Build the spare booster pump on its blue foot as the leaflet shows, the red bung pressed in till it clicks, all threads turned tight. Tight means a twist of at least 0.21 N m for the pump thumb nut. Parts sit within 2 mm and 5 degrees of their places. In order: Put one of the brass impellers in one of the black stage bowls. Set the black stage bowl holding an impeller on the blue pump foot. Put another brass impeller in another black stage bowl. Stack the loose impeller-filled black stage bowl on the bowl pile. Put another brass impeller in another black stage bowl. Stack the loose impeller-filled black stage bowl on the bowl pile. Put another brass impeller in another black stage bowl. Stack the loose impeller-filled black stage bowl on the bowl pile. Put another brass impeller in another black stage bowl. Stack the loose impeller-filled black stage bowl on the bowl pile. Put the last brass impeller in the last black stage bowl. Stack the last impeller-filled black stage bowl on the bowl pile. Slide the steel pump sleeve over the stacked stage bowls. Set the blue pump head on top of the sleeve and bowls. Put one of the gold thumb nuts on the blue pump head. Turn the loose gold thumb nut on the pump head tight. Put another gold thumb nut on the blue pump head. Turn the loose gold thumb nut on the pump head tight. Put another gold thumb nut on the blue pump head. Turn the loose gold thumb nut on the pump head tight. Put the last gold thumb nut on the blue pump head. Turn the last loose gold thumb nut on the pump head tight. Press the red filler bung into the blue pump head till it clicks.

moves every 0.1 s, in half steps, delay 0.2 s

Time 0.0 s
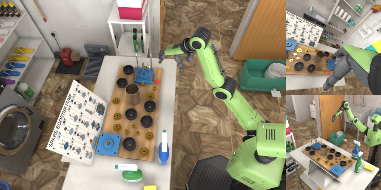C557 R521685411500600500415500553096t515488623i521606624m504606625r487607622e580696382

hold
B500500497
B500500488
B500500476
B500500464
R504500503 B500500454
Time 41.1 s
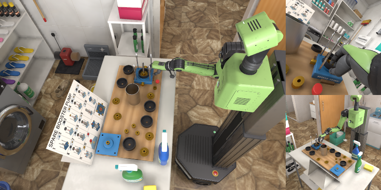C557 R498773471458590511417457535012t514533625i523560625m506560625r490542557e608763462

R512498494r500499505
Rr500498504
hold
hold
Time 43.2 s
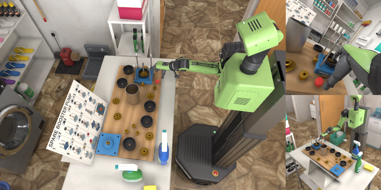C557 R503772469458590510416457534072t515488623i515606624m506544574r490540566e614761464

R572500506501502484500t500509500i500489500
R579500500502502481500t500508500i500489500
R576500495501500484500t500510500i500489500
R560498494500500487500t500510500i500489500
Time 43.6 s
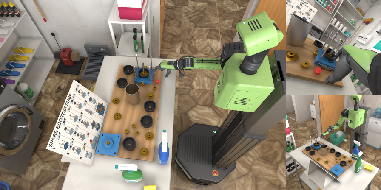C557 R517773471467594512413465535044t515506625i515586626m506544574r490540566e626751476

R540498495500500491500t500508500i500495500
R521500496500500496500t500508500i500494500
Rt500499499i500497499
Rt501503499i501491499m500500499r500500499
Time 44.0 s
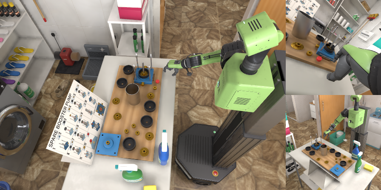C557 R527772470474596512411472535029t515516625i515575626m506544574r490540566e631743483

Rt500501500i500499500m500499500r500500501
Rt500507499i500496499m500500499r500500499
Rt500503500i499502500m500500501r500500501
Rt500503500i500497500 B500500506
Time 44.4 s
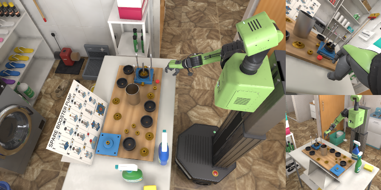C557 R528772470475596512410472535022t515519624i516569625m506544574r490540565e631742484

Rt500505499i500494499m500500498r500500498 B500500517
Rt500501500i500499500m500500501r500501500 B500500530
R496500497t500499500i499503500m500500501r500500501 B500500541
B500500551
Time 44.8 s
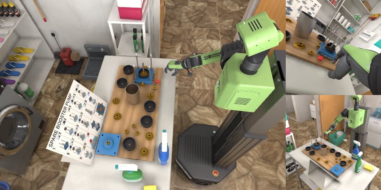C557 R527772468475596511410472533017t515524624i516567625m506543574r490540566e629742484

Rr500500501 B500500560
B500500568
B500500573
R499500498 B500500576
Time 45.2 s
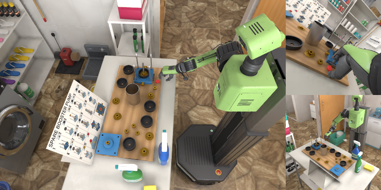C557 R515772455473596508406472519019t515523624i515570625m506543575r490540567e614743485

B500500578
B500500578
B500500575
B500500571
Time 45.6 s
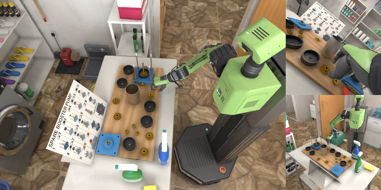C557 R501772432472596502404472498019t515523624i515570625m506543575r490540567e591743483

B500500565
B500500557
B500500547
B500500536
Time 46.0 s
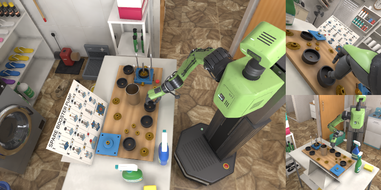C557 R493772405473596495407472475019t515523624i515570625m506543575r490540567e567743475

R501498502 B500500524
B500500512
R501500502
R501500502
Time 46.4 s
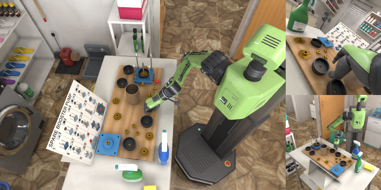C557 R491772394473596493410472467019t515523624i515570625m506543575r490540567e560743472

hold
hold
hold
hold
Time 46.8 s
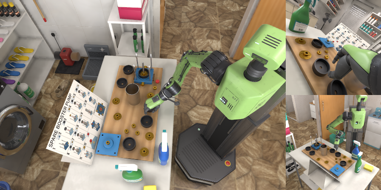C557 R491772394473596492410472466019t515523624i515570625m506543575r490540567e559742473

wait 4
R485502505503504501500
R465504511505508502500
R439508517506514504500
R418508524509518504500
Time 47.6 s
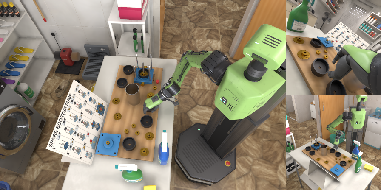C557 R489772395473596494409472468019t515523624i515570625m506543575r490540567e558742472

R405506530511522504500
R399502531512526501500
R396496535511528499500
R395490535509528500500
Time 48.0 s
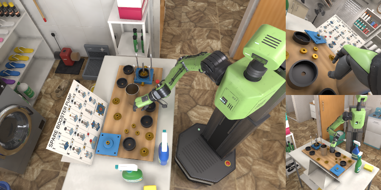C557 R469775401471595506406472481019t515523624i515570625m506543575r490540567e549749463

R394486538507530496500
R396482537505530493500
R400476533504532489500
R405474530500532487500
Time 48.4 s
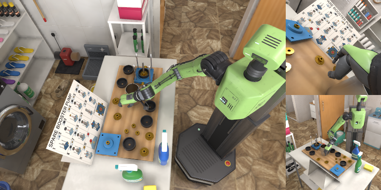C557 R450773408476596516403475498019t515523624i515570625m506543575r490540567e539751453

R421474525496530484500
R438478523495530482500
R458488523493530481500
R476500528494530483500
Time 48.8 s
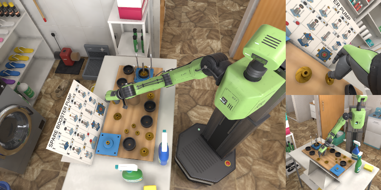C557 R432769413491598519403487521019t515523624i515570625m506543575r490540567e522749438

R499518538494532488500
R515534548496532493500
R525540550499528498500
R526536543500520500500
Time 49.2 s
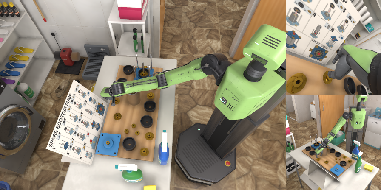C557 R429771419506599514410500543019t515523624i515570625m506543575r490540567e513743431

R520524526502512499500
R511512512500506500500
hold
R501500502
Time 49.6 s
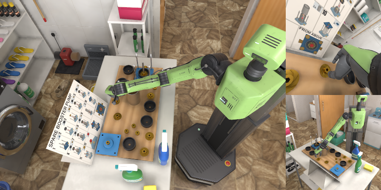C557 R433778427509599513416500555019t515523624i515570625m506543575r490540567e517745437

R501498502500500500500
hold
hold
hold
hold
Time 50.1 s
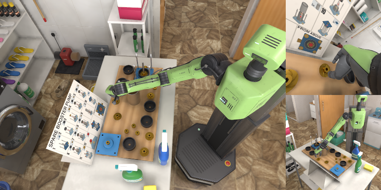C557 R433778427509599513417500555019t515523624i515570625m506543575r490540567e517745437

hold
R499500498
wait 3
R502516499500498500500
R503534501500494500500
R501542502500492500500
R501536502500494500500
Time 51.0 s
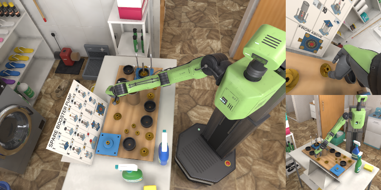C557 R433780427509599513416500554019t515523624i515570625m506543575r490540567e517745437

R500524500500496500500
R500514500
R499506498500498500500
hold
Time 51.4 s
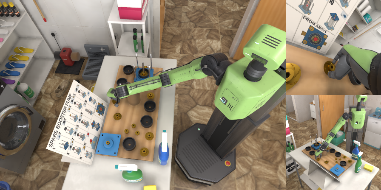C557 R433787427508599514414500551019t515523624i515570625m506543575r490540567e519747437

hold
Rt500504500i500498500
Rt500508500i500493500
Rt500504500i500497500m500500499r500500499
hold
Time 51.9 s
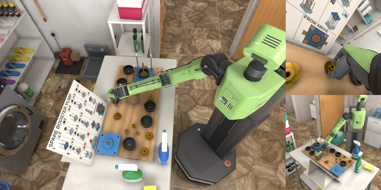C557 R433787427508599514413500550017t515524624i515569625m506543575r490540567e519747437

Rt500498500i500496500
Rt500499500i500497500
Ri500496500m500500501
Rt500503499i500498499m500500501
Rt501507498i501494498m500500498r500500498
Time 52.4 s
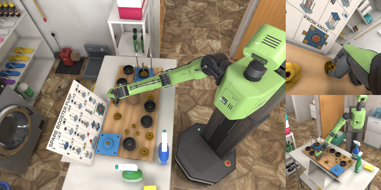C557 R433787427508599514413500550013t515527624i515565625m506543574r490540566e519747437

Rt501511498i502491498m500500497r500500497
Rt501509498m500500497
Ri501492498m500500497r500500497
Rt501510498i501491497m500500497r500500497
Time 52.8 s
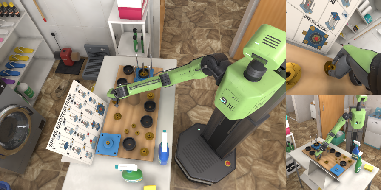C557 R433787427508599514413500550009t515529624i516563625m506543572r490541563e519747437

Rm500500497
Rm500500497r500500497
R502496499
R500484500500504500500m500500497r500501497
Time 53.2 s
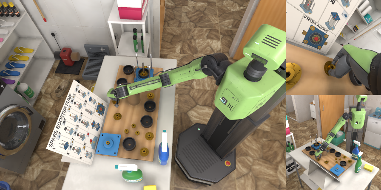C557 R433787427508599514413500550009t515529624i516562625m506544568r490541560e519747437

R500472500500506500500
R500466500501506502500m500500497r500501498
R500470500500506500500
R500480500500504500500
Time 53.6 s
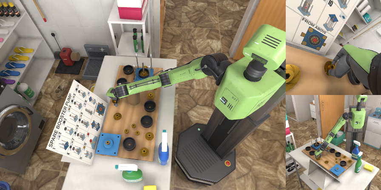C557 R433784427509599513415500552009t515529624i516562625m507544566r490541557e519746437

Rm500501499r500502499
hold
hold
B500500506
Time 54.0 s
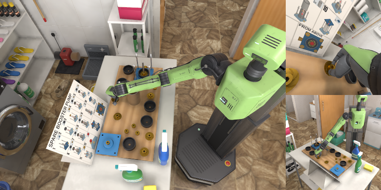C557 R433780427508599513416500554009t515529624i516562625m507544563r490543556e517745437

B500500519
B500500536
R500500496 B500500543
B500500538
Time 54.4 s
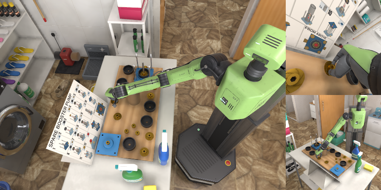C557 R431780418508599513413500550009t515529624i516562625m507545563r490544555e515745432

R500498500 B500500522
hold
R500498504
hold
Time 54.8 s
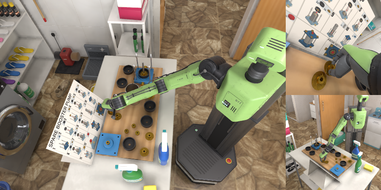C557 R429780404507599514410500543009t515529624i516562625m507545563r490544555e511745425

hold
R501500497
hold
hold
